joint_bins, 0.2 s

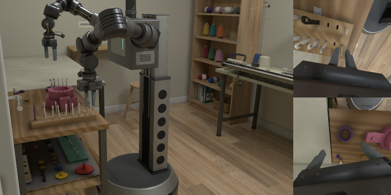R joints 130 44 -126 119 -71 21 146, 458 -329 219, 0 0 -100, -24 97 0, 110. L joints 110 42 -125 132 -64 -3 -97, 399 288 82, 0 0 -100, -100 3 0, 20. Torso joints 681. Base. Camera 807 1631 531, -45 -85 -29, -88 47 2

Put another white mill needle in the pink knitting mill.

128 128 128 128 128 128 128 255 128 128 128 128 128 128 128 0 128 128 128 128
